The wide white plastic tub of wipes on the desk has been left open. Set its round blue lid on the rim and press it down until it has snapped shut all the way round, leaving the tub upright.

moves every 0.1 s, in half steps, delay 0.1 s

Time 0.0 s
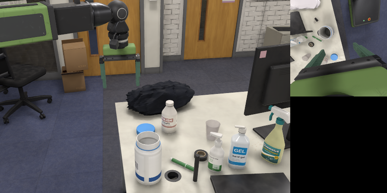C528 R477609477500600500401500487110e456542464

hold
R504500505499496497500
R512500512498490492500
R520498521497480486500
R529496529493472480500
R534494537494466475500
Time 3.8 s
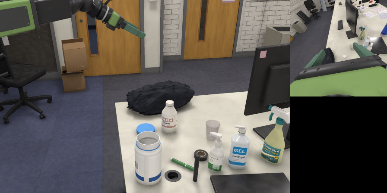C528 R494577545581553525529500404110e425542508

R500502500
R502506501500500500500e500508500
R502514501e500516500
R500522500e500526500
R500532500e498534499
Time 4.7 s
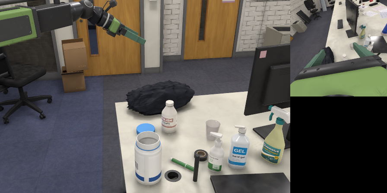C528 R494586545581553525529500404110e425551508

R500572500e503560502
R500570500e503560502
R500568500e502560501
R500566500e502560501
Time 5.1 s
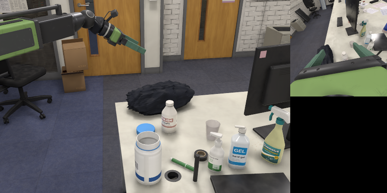C528 R494597545581554524529500404110e426561508

R500564500e500560500
R500566500e502560501
R499564502e500560500
R499564502e500560500
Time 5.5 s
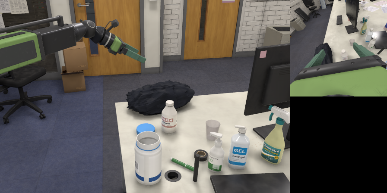C528 R494605545581554524529500404110e426568508

R499564502e500560500
R500566500e502560501
R500566500e502560501
R500566500e503560499
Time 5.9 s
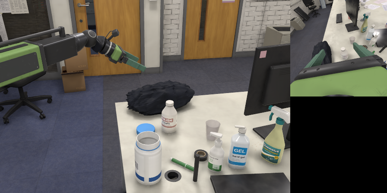C528 R494617545581554524529500404110e426581508

R500566500e502560501
R500564500e500560500
R500564500e500560500
R500566500e500560500
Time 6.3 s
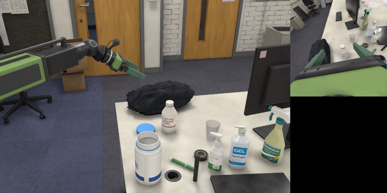C528 R494627545581554524529500404110e426591508

R500566500e502560501
R500566500e502560501
R500566500e502560501
R500566500e502560501
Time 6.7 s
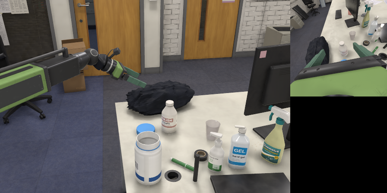C528 R494635545581554524529500404110e426598508

R500566500e500560500
R500564500e500560500
R500562500e500560500
R500564500e500560500
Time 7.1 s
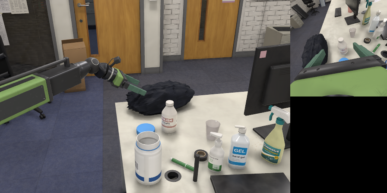C528 R494645545581554524529500404110e426608508

R500566500e502560501
R500566500e502560501
R500564500e500560500
R499564502e500560500
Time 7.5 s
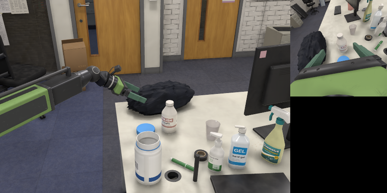C528 R494657545581554524529500404110e426621508

R499566502e502560501
R500566500e502560501
R500564500e500560500
R500560500e500560500
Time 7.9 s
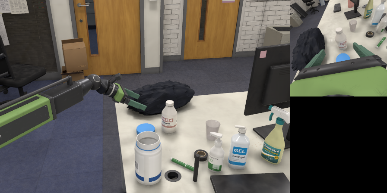C528 R494665545581554524529500404110e426628508

R500554500e497560498
R500548500e497554498
R500538500e498542499
R500528500e498530499
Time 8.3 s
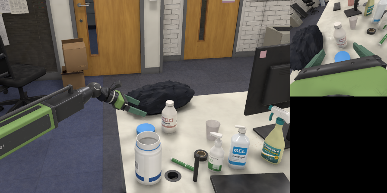C528 R494675545581553525529500404110e425639508

R500518500e500518500
hold
hold
hold
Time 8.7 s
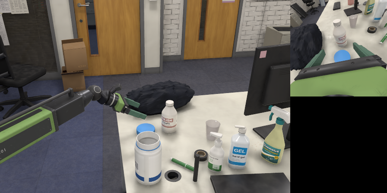C528 R494677545581552525529500404110e425642508

hold
R500506500e500506500
R500520500e500520500
R500538500e500536500
R499556502e502550501
R499570502e505556503
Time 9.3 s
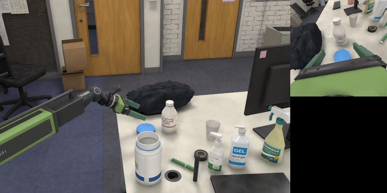C528 R494681545581553525529500404110e425646508

R500570500e503560502
R500568500e503560499
R500564500e501560498
R500556500e498560499
